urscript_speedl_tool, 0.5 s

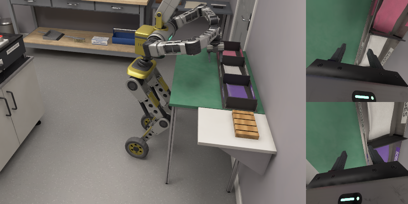R 457 850 1700, 18 98 -2, 97 -18 -13, 64. L 482 849 1898, 17 98 -2, 98 -18 -13, 65. Base. Camera 1002, 2 58 81, 100 -4 0

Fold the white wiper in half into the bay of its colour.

speedl(in_tool([0.000, -0.181, -0.081, 0.30, 0.01, 0.00]), a=5) # right
rq_move(47) # right
speedl(in_tool([0.000, -0.181, -0.080, 0.29, 0.00, -0.01]), a=5) # left
rq_move(47) # left
set_base([0.000, 0.000, 0.000])
